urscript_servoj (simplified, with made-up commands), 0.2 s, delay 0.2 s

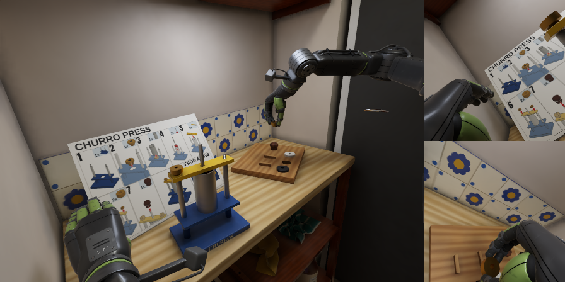R joints 107 61 -96 117 65 -88 80, 487 -286 218, 1 0 -100, 91 -42 1, 22, tips 15 25 124, 24 62 125, 6 63 125, -10 43 56, -22 42 51. L joints -1 15 23 120 54 -43 -30, 511 318 132, 76 -14 -64, -63 11 -77, 96, tips 15 12 123, 21 -106 124, 4 -106 125, -13 -107 122, -28 -104 102. Torso joints 397. Base. Camera 143 383 407, 68 -66 -32, -72 -69 -9
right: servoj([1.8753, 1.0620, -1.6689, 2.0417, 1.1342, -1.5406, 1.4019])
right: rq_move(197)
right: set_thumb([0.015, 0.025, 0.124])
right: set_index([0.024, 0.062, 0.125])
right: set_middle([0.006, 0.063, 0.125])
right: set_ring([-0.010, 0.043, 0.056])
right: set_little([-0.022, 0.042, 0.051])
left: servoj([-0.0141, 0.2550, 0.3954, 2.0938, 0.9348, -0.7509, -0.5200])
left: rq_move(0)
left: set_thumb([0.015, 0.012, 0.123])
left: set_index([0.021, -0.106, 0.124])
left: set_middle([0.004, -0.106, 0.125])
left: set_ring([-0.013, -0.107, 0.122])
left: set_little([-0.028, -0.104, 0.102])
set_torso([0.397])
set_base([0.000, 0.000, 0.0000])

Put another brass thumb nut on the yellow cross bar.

right: servoj([1.9274, 0.8221, -1.6157, 2.0331, 1.2386, -1.6431, 1.5294])
right: rq_move(236)
right: set_thumb([0.016, 0.043, 0.119])
right: set_index([0.022, 0.055, 0.123])
right: set_middle([0.006, 0.053, 0.121])
right: set_ring([-0.011, 0.042, 0.056])
right: set_little([-0.021, 0.041, 0.052])
left: servoj([-0.0176, 0.2551, 0.3947, 2.0912, 0.9394, -0.7458, -0.5252])
set_torso([0.398])
set_base([0.000, 0.000, 0.0002])
